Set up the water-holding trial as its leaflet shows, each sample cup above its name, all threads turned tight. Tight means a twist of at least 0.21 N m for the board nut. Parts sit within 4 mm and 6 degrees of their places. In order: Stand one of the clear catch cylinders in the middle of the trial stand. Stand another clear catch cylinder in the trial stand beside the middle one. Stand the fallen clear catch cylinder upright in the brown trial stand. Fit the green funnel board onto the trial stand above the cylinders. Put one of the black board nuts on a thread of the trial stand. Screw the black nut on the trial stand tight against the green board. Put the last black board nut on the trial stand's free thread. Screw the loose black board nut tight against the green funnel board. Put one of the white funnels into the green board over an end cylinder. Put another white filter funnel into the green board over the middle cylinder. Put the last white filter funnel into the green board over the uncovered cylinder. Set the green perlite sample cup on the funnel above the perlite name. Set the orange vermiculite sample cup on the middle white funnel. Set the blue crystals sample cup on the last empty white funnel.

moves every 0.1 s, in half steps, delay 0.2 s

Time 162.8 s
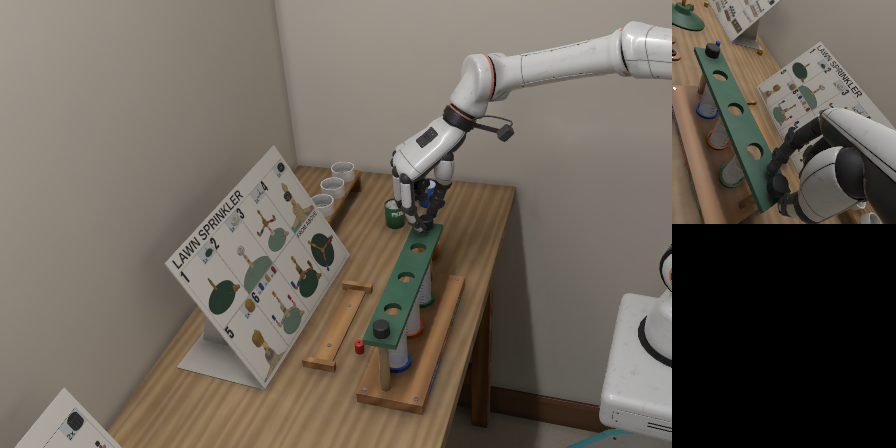C534 R520720564500600500405500470001t503550676i540582678m510564599r486559589l469558580e628628517

Rt512508499i495491497
Ri495492497
Rt513508499i495492497
Rt513508498i494492496
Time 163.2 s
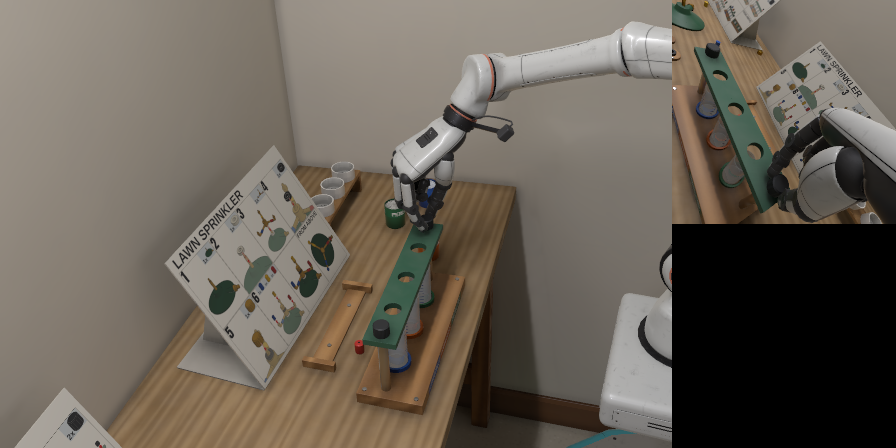C534 R520720564500600500405500470000t506551676i537580678m510564599r486559589l469558580e628628517

Rt514509497i493492496
Rt514510496i493491495
Rt514512496i494490496
Rt512513496i495488496
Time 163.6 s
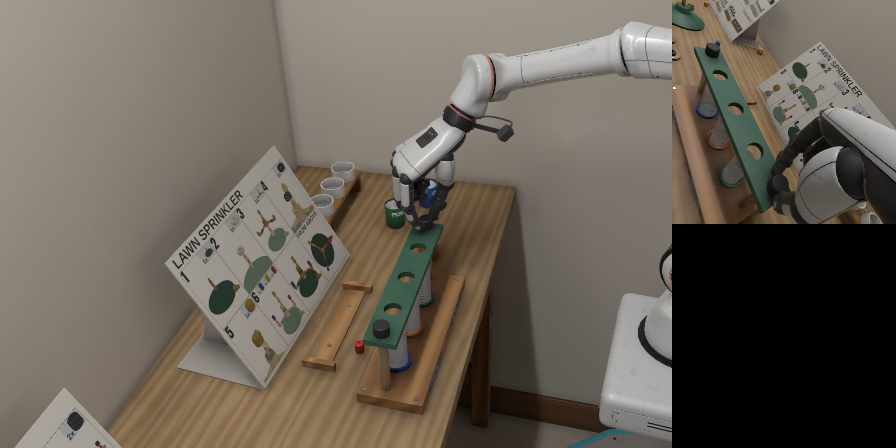C534 R520721564500600500405500470006t512546677i530584678m510564599r486559589l469558580e628628517

Rt510514496
Rt503499500i497502500
Rt501496500i499505500
Rt500496500i500505500
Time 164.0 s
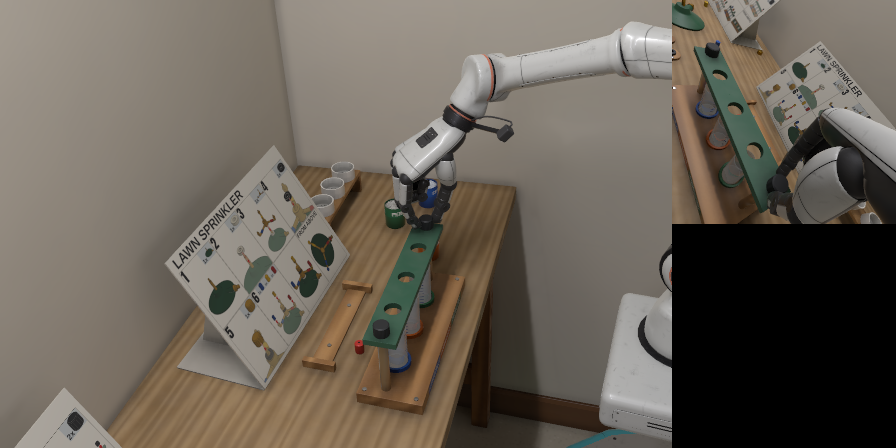C534 R520721564500600500405500470010t521544677i522587678m510564599r486559589l469558580e628628517

Rt495498500i505503500
Rt488502500i512498500
Rt484507500i516494500
Rt486509500i513492500
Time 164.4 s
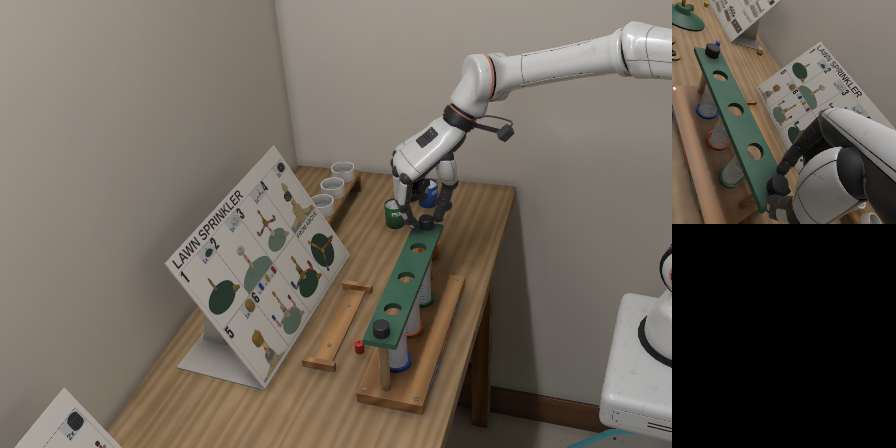C534 R520720564500600500405500470016t517540677i526592678m510564599r486559589l469558580e628628517

Rt495509499i505491499
Rt504511499i497489498
Rt510513498i493487496
Rt512508499i494491497
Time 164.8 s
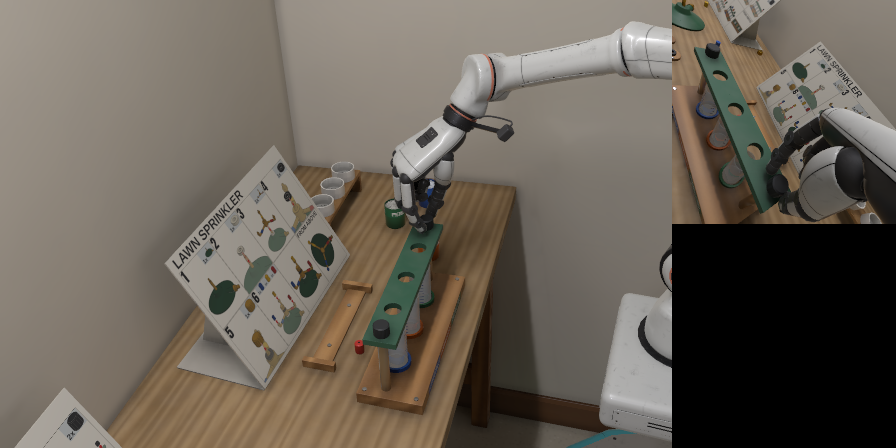C534 R520720564500600500405500470000t503551676i539580678m510564599r486559589l469558580e628628517

hold
Rt512507499i495492497
Rt513508498i494492496
Rt514509497i493492496
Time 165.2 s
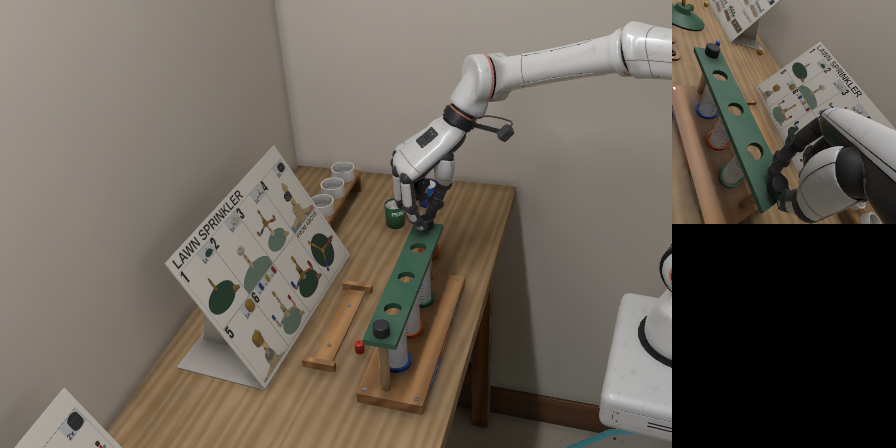C534 R520720564500600500405500470001t506550677i536581678m510564599r486559589l469558580e628628517

Rt514510497i493491496
R503498500t514511497i493490496
Rt514513496i495489496
Ri496488496
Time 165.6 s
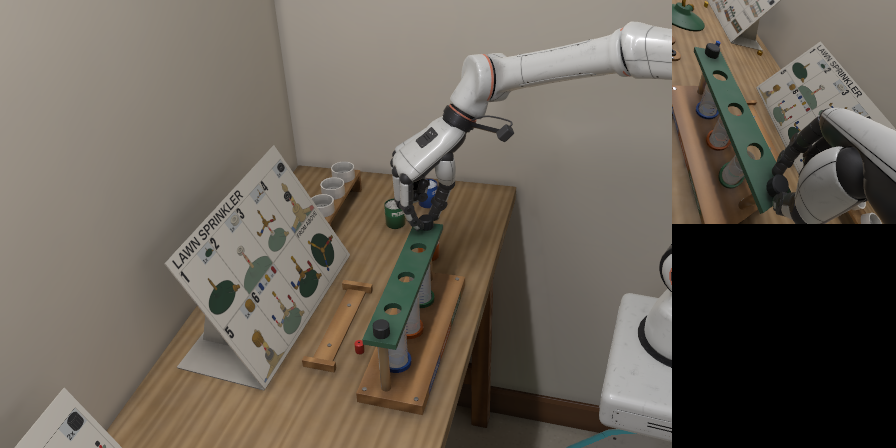C534 R520720564500600500405500470007t512546677i529585678m510564599r486559589l469558580e628628517

Rt505500500i497500500
Rt503498500i499503500
Rt501496500i500504500
Rt498497499i503503499
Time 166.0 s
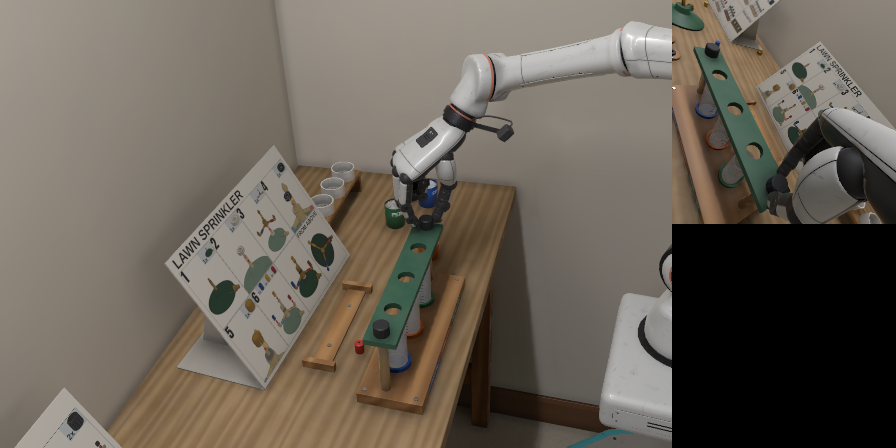C534 R520720564500600500405500470012t520543677i522589679m510564599r486559589l469558580e628628517

Rt491500500i509500500
Rt484505500i514495500
Rt484509500i514492500
Rt491509499i508492499
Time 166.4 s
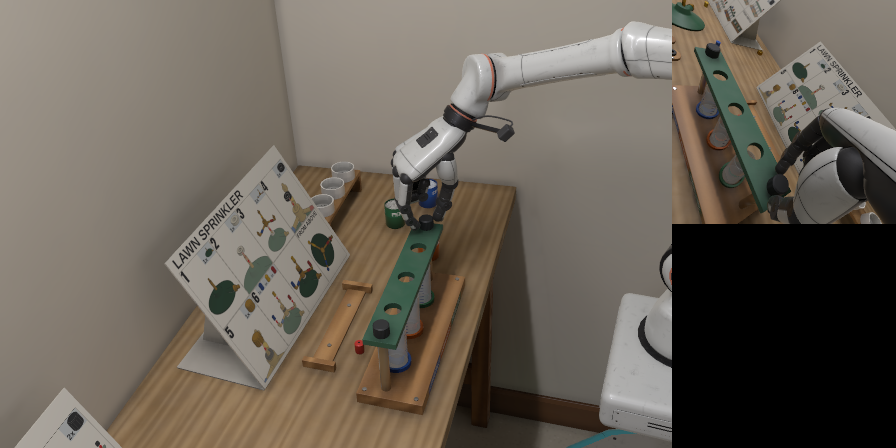C534 R521720564500600500405500470015t515541677i529591678m510564599r486559589l469558580e628628517

Rt501510499i500491498
Rt509512499i495488497
Rt511512499i494487497
Rt511508500i495491498
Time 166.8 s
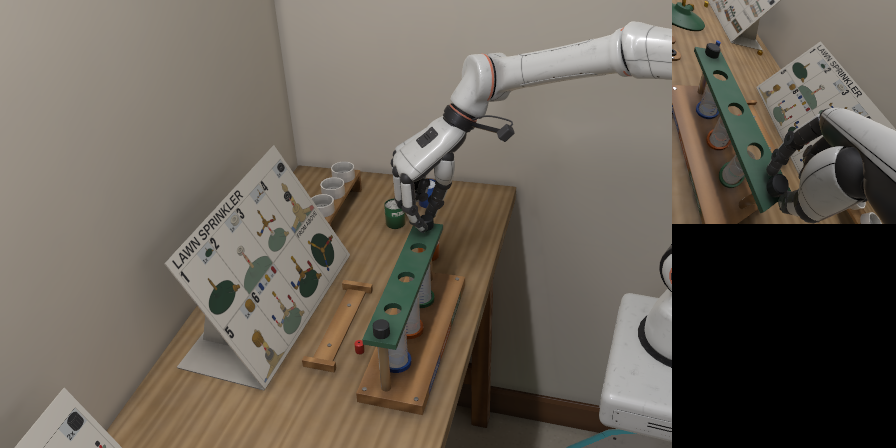C534 R521720564500600500405500470000t504552676i538580677m510564599r486559589l469558580e628628517

Rt512507499i495492497
Rt513508498i494492496
Rt513508497i493492496
Rt513509497i493491496
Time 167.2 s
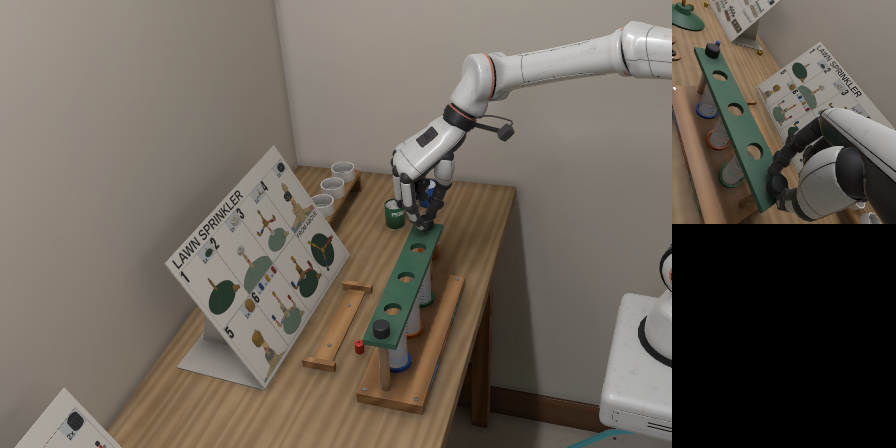C534 R520720564500600500405500470002t508549677i536582678m510564599r486559589l469558580e628628517

Rt513511497i493490496
Rt513512496i494489496
Rt512513496i495488496
hold
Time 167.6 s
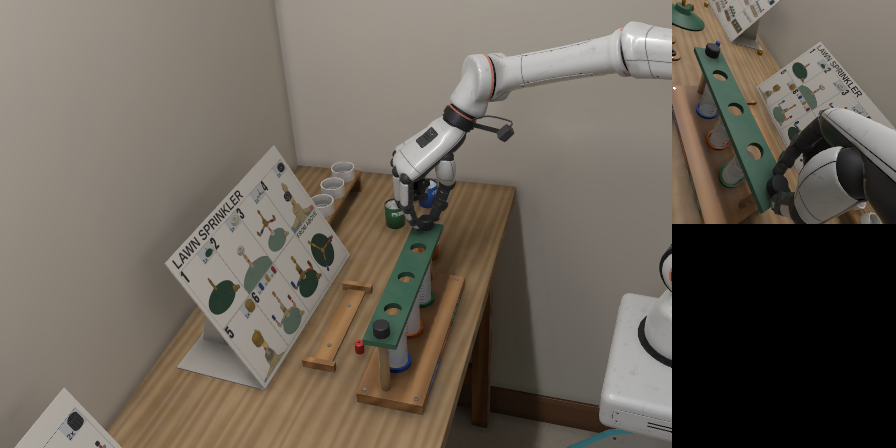C534 R520720564500600500405500470008t515545677i527586678m510564599r486559589l469558580e628628517

Rt503499500i498502500
Rt501496500i500505500
Rt499496499i501505499
Rt493498499i506502499
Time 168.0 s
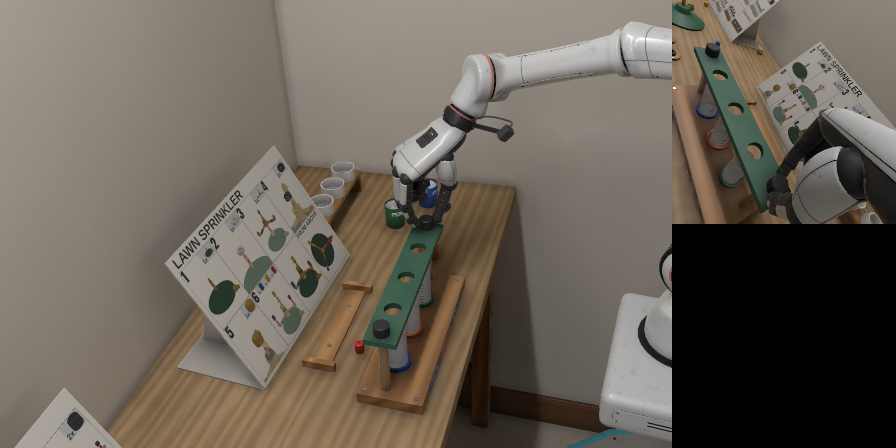C534 R520721564500600500405500470013t522542677i522589678m510564599r486559589l469558580e628628517

Rt486503500i512497500
Rt484507500i516493500
Rt488509500i512491500
Rt497510500i504491500
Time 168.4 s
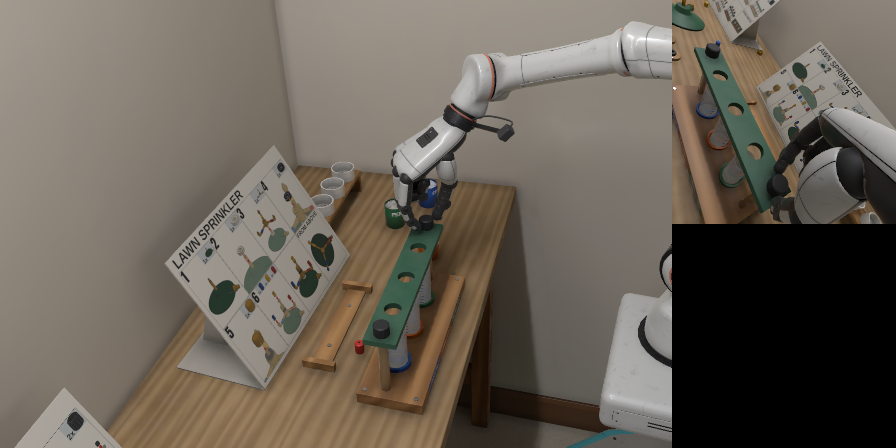C534 R521720564500600500405500470011t507543677i536588678m510564599r486559589l469558580e628628517

Rt506512499i496489498
Rt510513498i493487496
Rt512508499i494491497
Ri495492497
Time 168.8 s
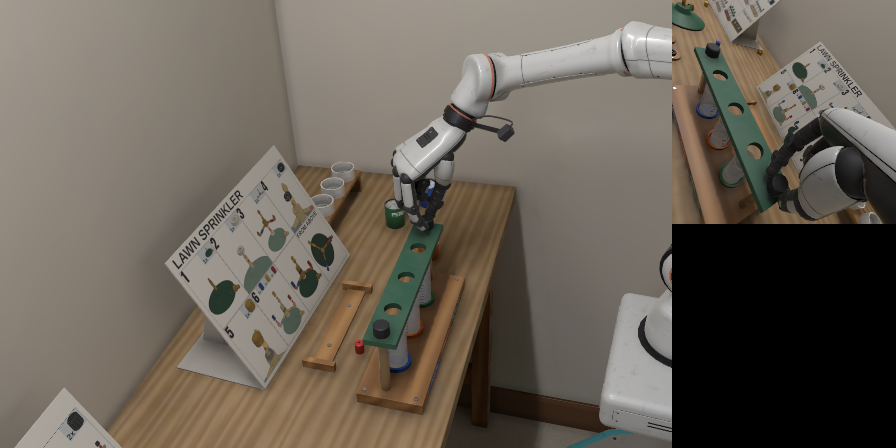C534 R521720564500600500405500470000t504552676i538579678m510564599r486559589l469558580e628628517

Rt512507499i494492497
Rt513508498i494492496
Rt513509497i493491496
Rt513510496i493490495
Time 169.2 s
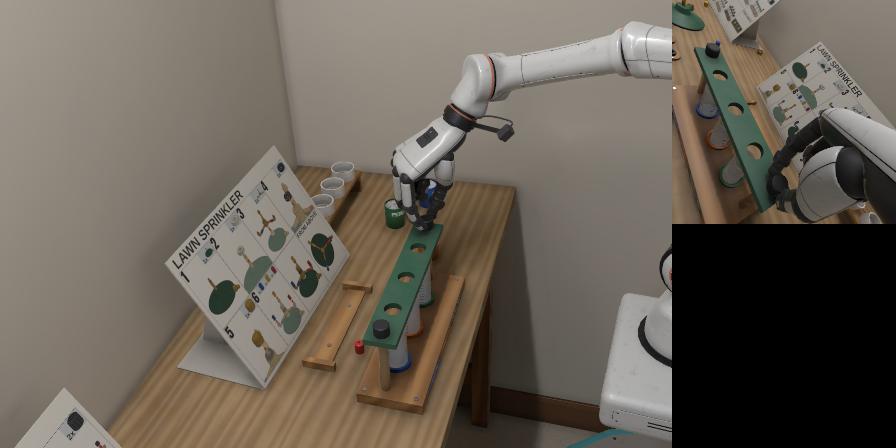C534 R520720564500600500405500470003t509548677i534583678m510564599r486559589l469558580e628628517

Rt513512496i493489496
Rt513513496i495488496
R503498500i497488496
Rt504500500i497501500
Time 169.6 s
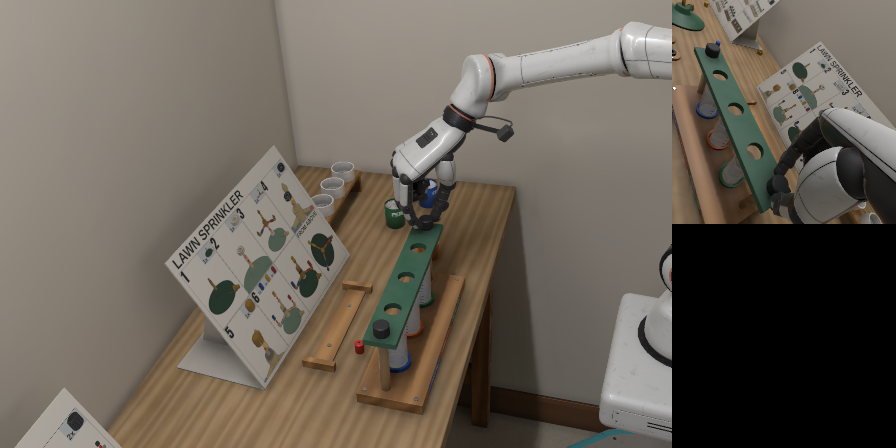C534 R520721564500600500405500470009t516545677i526586678m510564599r486559589l469558580e628628517

Rt502497500i499504500
Rt501496500i500504500
Rt496497499i504503499
Rt489501500i510499500
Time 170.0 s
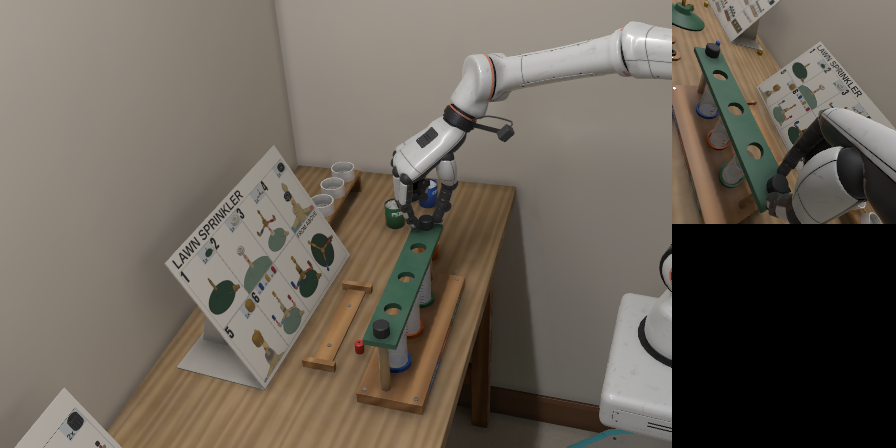C534 R521721564500600500405500470014t522542677i522590678m510564599r486559589l469558580e628628517

Rt484506500i515495500
Rt485509500i514492500
Rt493509499i507492499
Rt503510499i499490498
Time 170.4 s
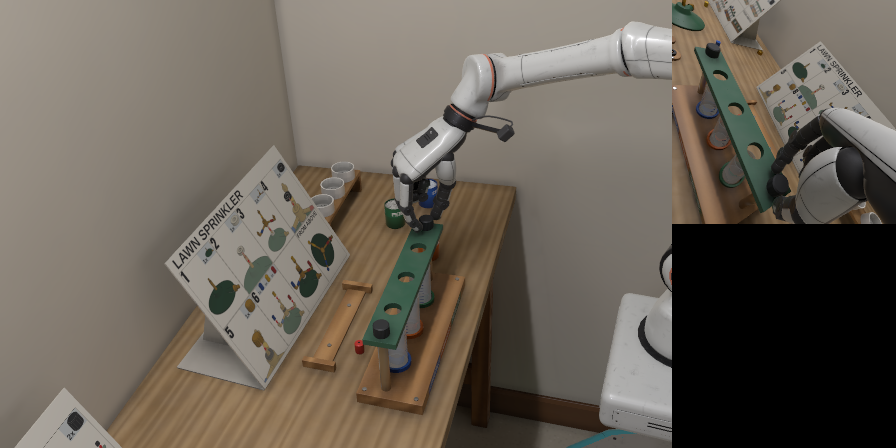C534 R521721564500600500405500470010t507544677i536588678m510564599r486559589l469558580e628628517

Rt509512499i493487497
Rt510512499i493488497
Rt511508499i495491497
Rt512507499i495492497
